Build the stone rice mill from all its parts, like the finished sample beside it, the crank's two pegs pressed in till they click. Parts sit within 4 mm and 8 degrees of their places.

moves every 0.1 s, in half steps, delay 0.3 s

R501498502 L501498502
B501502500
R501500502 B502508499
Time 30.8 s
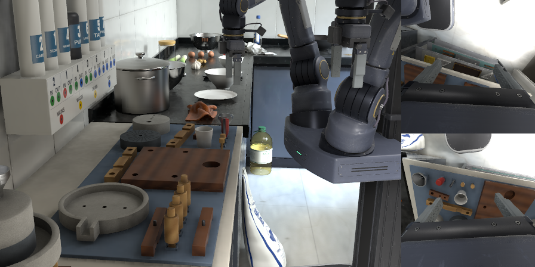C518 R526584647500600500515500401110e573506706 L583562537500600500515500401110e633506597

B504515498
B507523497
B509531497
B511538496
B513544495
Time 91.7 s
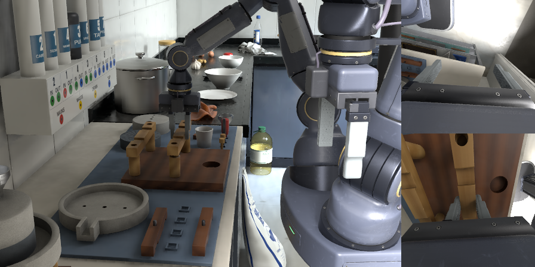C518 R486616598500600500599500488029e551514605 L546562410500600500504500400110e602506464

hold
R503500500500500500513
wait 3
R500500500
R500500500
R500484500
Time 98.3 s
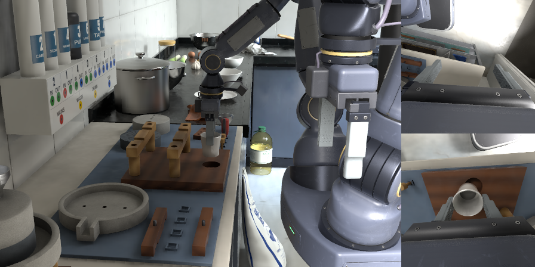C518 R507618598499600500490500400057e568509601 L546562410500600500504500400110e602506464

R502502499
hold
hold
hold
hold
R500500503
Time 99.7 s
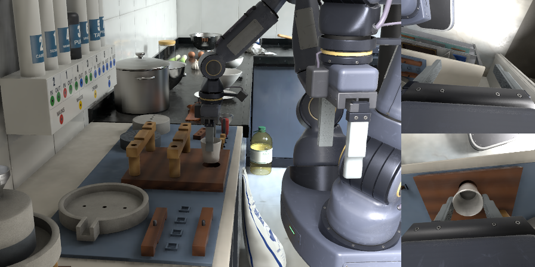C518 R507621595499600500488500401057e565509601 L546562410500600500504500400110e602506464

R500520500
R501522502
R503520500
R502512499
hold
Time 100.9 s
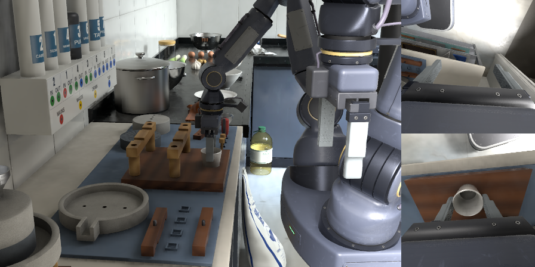C518 R508629595499600500488500401057e559511602 L546562410500600500504500400110e602506464

R500482500
R500456497
R499442486500496500460
R495444466500486500460
R489460438500470500460
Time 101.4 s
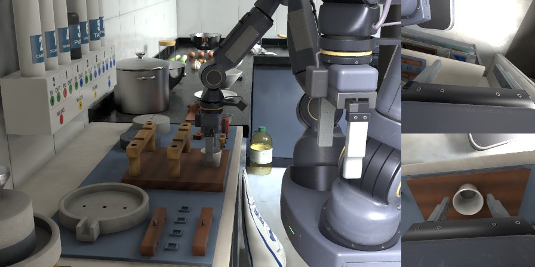C518 R508627595499600500488500401076e560510602 L546562410500600500504500400110e602506464

R483480413500454500500
R481496397500444500462
R479500391500442500500e443508490
R479498391500444500500
R480498393500444500500
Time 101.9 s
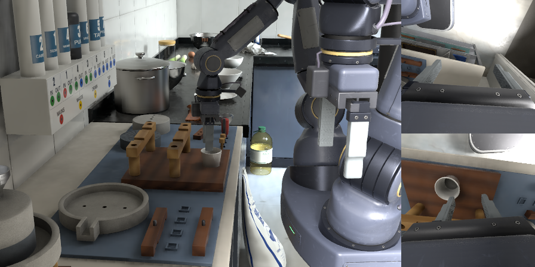C518 R505616580499600500515500401048e564509600 L546562410500600500504500400110e602506464

R480498388500442500500
R480498393499446498500
R482498394497446500500
R479500391498444501500
R480498393501444502500
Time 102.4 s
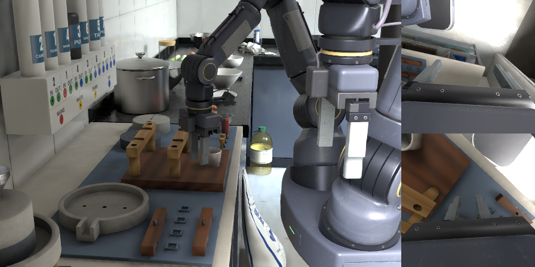C518 R499616550500600501564501423031e547512594 L546562410500600500504500400110e602506464

R479498391500444500500
R478500397498444501500
R477504408498442501500
R464516425500456500500
R441536444500478500500
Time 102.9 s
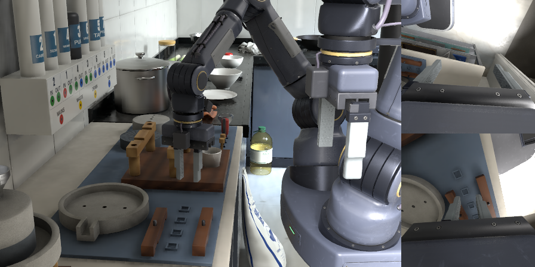C518 R493616520500600500594500466031e529518580 L546562410500600500504500400110e602506464

R431550464
R438552484
R459538495
R484516502
R498502504
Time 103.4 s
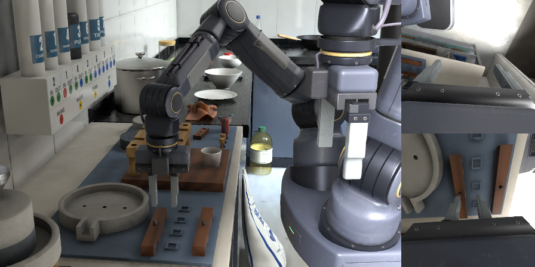C518 R479624504501600501600499492031e515531566 L546562410500600500504500400110e602506464

hold
hold
hold
R500514503498502501500
R500530503
R501536502500502500500
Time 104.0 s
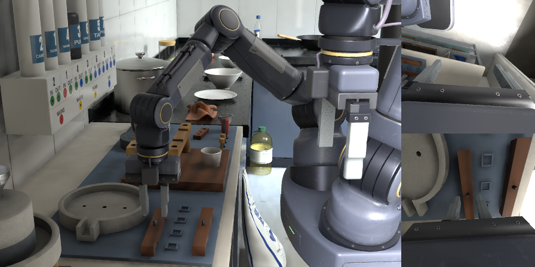C518 R475628503500600500600500491031e511535563 L546562410500600500504500400110e602506464

R503534500
R501532502
R502530503
R502518503
hold
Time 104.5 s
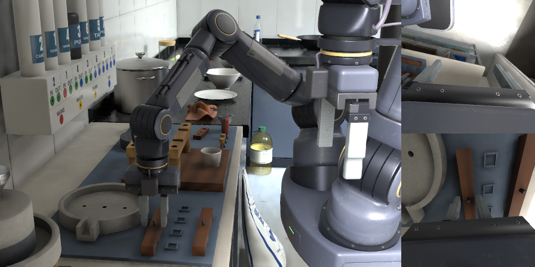C518 R475635503500600500599500490031e510538562 L546562410500600500504500400110e602506464

hold
R501498502500500500468
hold
hold
hold
hold
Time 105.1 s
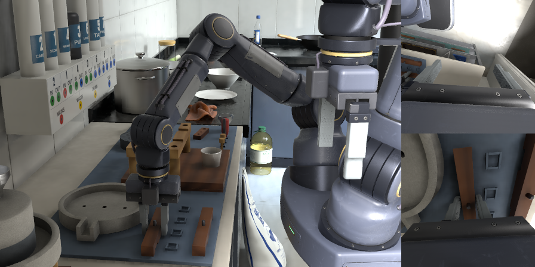C518 R475640504500600500599500490031e508539561 L546562410500600500504500400110e602506464

hold
R504480509500504500500e503492515
R508462524500510500500
R514454552500524500500
R523454578500540500500
R524452594500546500500
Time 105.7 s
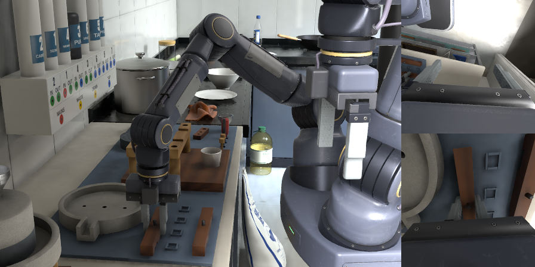C518 R475638504500600500599500489025e508539562 L546562410500600500504500400110e602506464

R524454594500546500500
R524454594500548500500
R526456593500546500500
R526456593500546500500
R524454594500546497500
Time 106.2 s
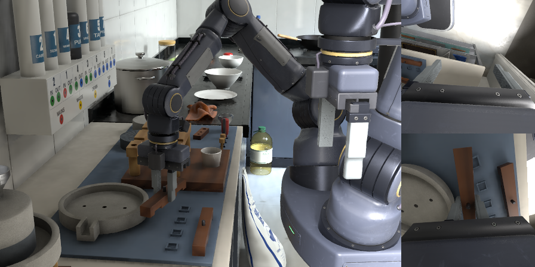C518 R480626524499600500590501456025e520525577 L546562410500600500504500400110e602505464

R522454591500544497500
R523456592500546500500
R525456591500546500500
R526454593500546500500
R525456591500546500500
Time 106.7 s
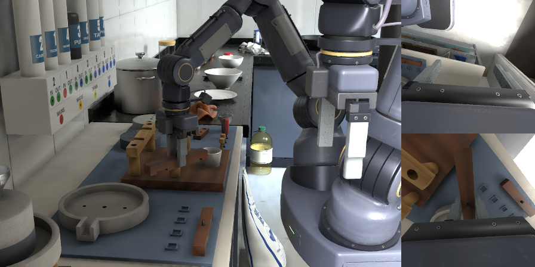C518 R486614549500600500562500422025e538515591 L546562410500600500504500400110e602505464

R526456593502546499500
R523456592502546499500
R521456592500546500500
R509466590500542500500
R491480586500536500500
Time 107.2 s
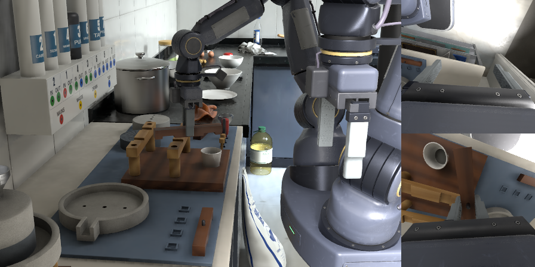C518 R493602574500600500523500403025e559509599 L546562410500600500504500400110e602505464

R463500577502522499500
R439520570502508499500
R424532566
R424534559
R440534547
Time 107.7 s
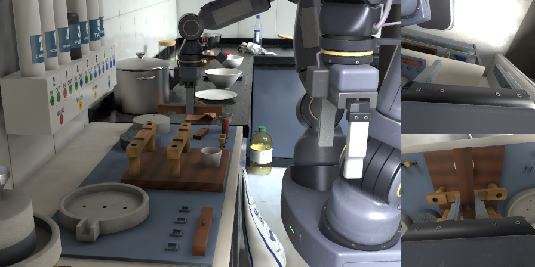C518 R492596597500600499489499401025e565509601 L546562410500600500504500400110e602505464

R458530531
R479526515
R495522504
R502514499
hold
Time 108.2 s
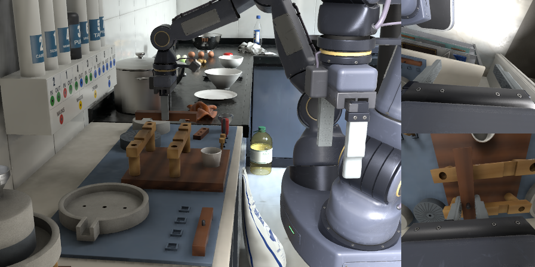C518 R474605611500600500488500401025e546515604 L546562410500600500504500400110e602505464

hold
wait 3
R503496498
hold
hold
hold
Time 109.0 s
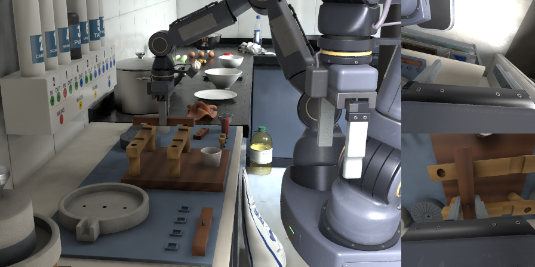C518 R473608612500600500488500401025e544516604 L546562410500600500504500400110e602505464

R503502500
R503506500
R503512500
R503514500
R503516500
R503518500
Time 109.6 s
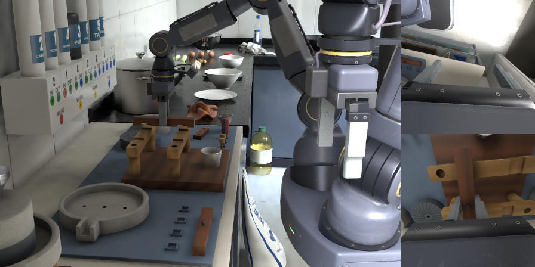C518 R474609612500600500488500401025e544516604 L546562410500600500504500400110e602505464

R503518500
R502516499
R502510499
hold
hold
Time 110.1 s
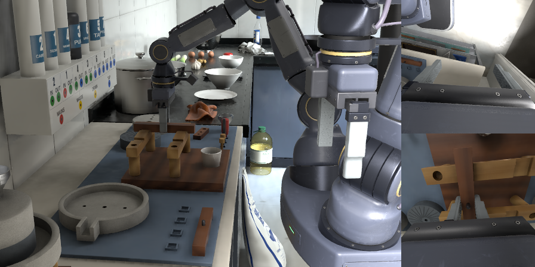C518 R474614612500600500488500401025e542518604 L546562410500600500504500400110e602505464

R503498500501500502515
hold
hold
hold
hold
